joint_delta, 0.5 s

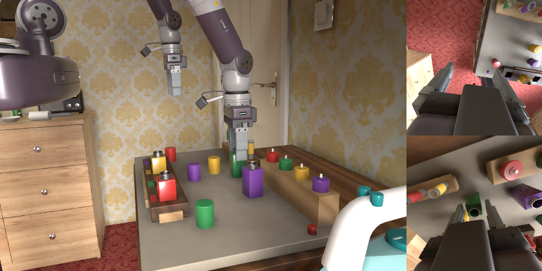R joints -24 66 10 68 0 36 29, 517 12 83, 0 0 -100, -9 -100 0, 50. L joints 21 22 24 102 0 30 -21, 410 321 226, 1 0 -100, -1 -100 0, 94. Torso joints 810. Base. Camera 262 -658 291, 23 95 -22, 97 -25 -4

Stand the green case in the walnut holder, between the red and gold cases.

R500502501499500497501464 B500500500
